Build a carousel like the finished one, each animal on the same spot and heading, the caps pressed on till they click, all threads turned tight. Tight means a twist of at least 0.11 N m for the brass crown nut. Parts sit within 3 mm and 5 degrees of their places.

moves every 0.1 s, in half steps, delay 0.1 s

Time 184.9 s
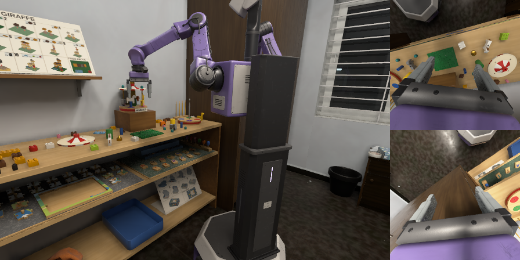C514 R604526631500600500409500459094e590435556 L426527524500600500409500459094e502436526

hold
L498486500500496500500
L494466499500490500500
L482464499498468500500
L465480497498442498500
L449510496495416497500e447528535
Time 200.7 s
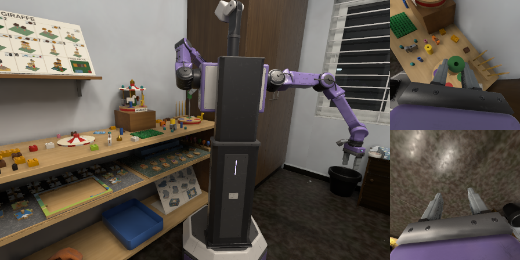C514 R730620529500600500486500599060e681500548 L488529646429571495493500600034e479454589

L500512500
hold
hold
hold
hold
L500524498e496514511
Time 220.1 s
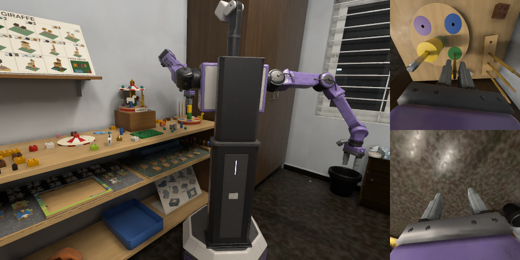C514 R730620529500600500486500599060e681500548 L487557661500600500443500582019e453470591

hold
hold
hold
hold
L500478500
L500454500e494484489
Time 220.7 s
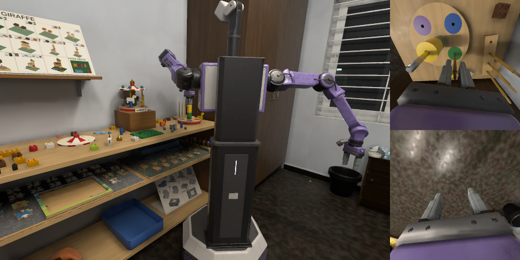C514 R730620529500600500486500599060e681500548 L487557661500600500443500582019e453470591

L500416500e495470481
L497390494e494460473
L494372477497496505500e498444462
L488374449494492511500e498434450
L481410406487484518500e493432440
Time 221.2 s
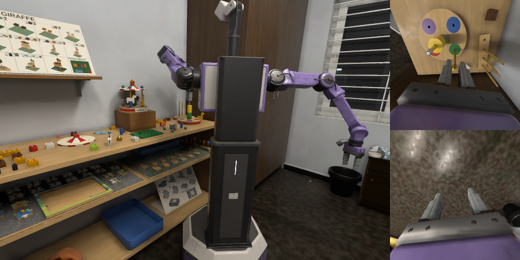C514 R730620529500600500486500599060e681500548 L487538659499600499442500582019e452461585

L474458371480478525514e488438435
L469518353476476528500
L467560351474476526500
L469588357473476524500
L472600359475476524500e496492488
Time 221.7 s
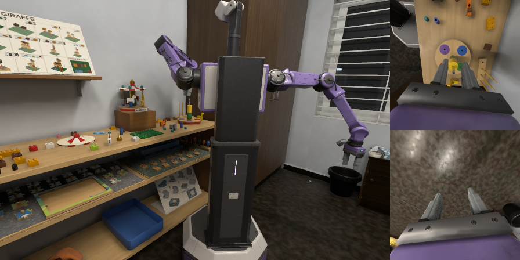C514 R730620529500600500486500599060e681500548 L482535634484598486431499573033e450451575

L472604361475476522500
L475606364475478522500
L478608384478480518500e506520527
L484610409482484513500e508534541
L489598443487490508500e505540544
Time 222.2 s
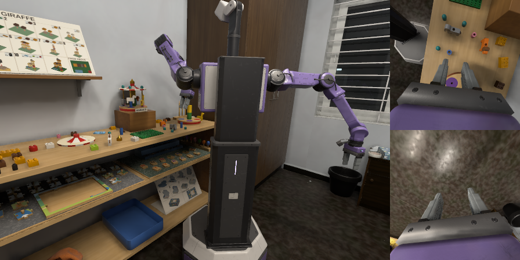C514 R730620529500600500486500599060e681500548 L477557608474591467421499561033e451453578

L493578469
L498548486
L499524494
hold
hold
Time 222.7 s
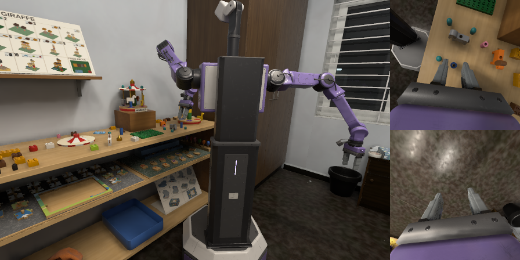C514 R730620529500600500486500599060e681500548 L476569602472588462419500559033e452458583

hold
L500522500
L500544500
L500560500
L500562500
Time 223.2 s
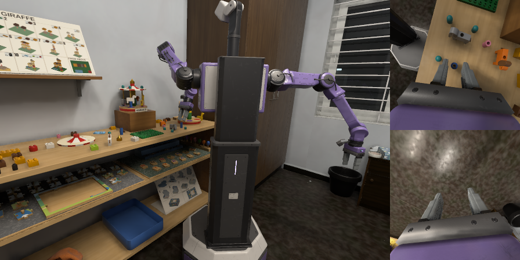C514 R730620529500600500486500599060e681500548 L476575602472588462419500559033e453461586

L500544500
Le498518510
hold
hold
hold
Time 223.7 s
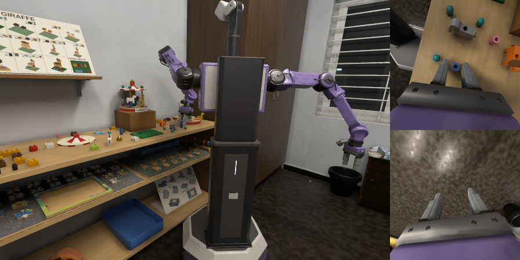C514 R730620529500600500486500599060e681500548 L476580602472588462419500559033e453465589

L500500500500500500466
hold
hold
hold
L500496502
L501476504
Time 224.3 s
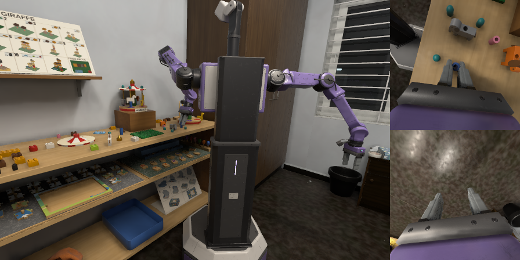C514 R730620529500600500486500599060e681500548 L476580602472588462419500559016e453465589

L502448512500504500500
L507414529500510500500
L510388553500518500500e507450467
L515374581500524500500e518454473
L520370600500530500500e528464483
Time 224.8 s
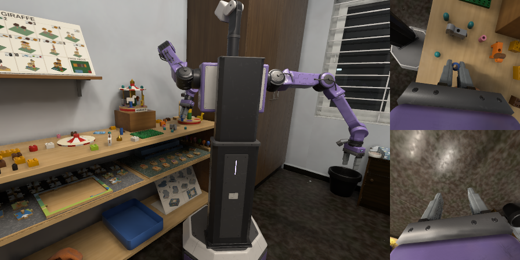C514 R730620529500600500486500599060e681500548 L478563609470589465424500565016e454457583

L522370612498534500500e538470494
L522368616498536502500e545476503
L522368616500536502500e548482509
L525372620500536502500e553490516
L526392629500540500500e560510531
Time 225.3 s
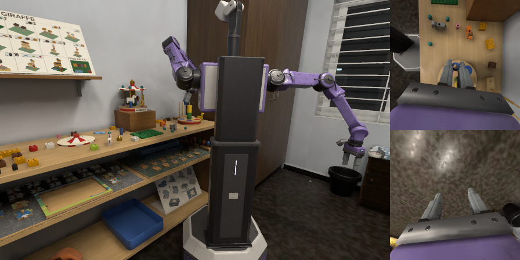C514 R730620529500600500486500599060e681500548 L482537632462588473441500581016e463452583

L528424641500542500500e567532550
L528480641500542500500e563560565
L524530628500538500500
L518562590502528500500
L510568553502518500500
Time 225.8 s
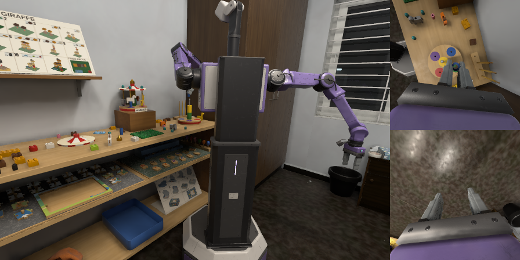C514 R730621529500600500486500599060e681500548 L487532658456588482465501594016e475463595

L504550524
hold
hold
hold
hold
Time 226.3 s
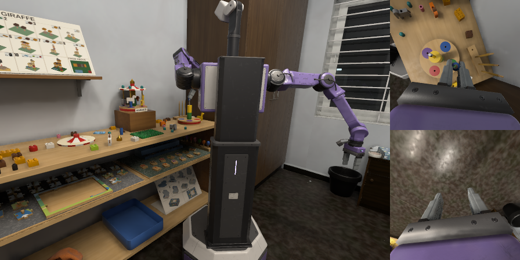C514 R730620529500600500486500599060e681500548 L488538661455588485468500595016e476466597

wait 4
L500502500
L500506498
L500510498
L500512498
L498512500
